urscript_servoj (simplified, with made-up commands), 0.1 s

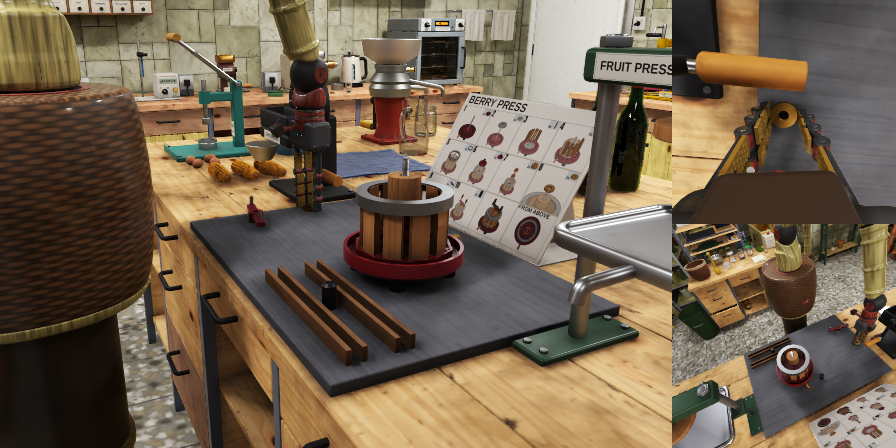R joints -8 41 36 82 0 20 8, 591 80 862, 0 0 -100, 0 -100 0, 37. Torso joints 404. Base. Camera -98 -1048 1234, 53 79 -31, 83 -56 0
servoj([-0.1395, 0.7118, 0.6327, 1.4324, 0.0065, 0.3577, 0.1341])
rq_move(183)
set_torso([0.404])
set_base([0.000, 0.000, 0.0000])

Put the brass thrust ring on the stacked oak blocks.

servoj([-0.1336, 0.6827, 0.6316, 1.4530, 0.0065, 0.3672, 0.1282])
rq_move(200)
set_base([0.000, 0.000, 0.0001])
